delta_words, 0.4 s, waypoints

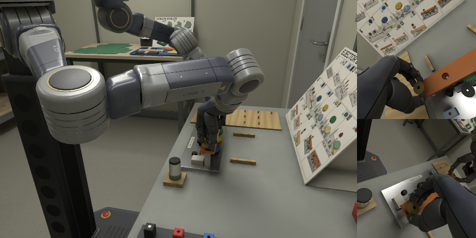R 69 341 599, 0 100 -1, -29 1 96, 20, tips 14 29 124, 24 63 125, 6 64 124, -9 40 61, -21 40 56. L 123 342 830, -1 100 0, -98 -1 21, 21, tips 16 -29 124, 24 -65 126, 6 -64 125, -10 -40 65, -21 -39 59. Base. Camera 426, -1 42 91, 100 2 0

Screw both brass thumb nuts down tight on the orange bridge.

R left 1 away 1 cw 43 tipright 1 close 15t502512497i499494499m500495499r500501496l500501497 L left 1 up 1 cw 43 close 16t501490497i499508498m500506498r500500496l501499496 B500500500
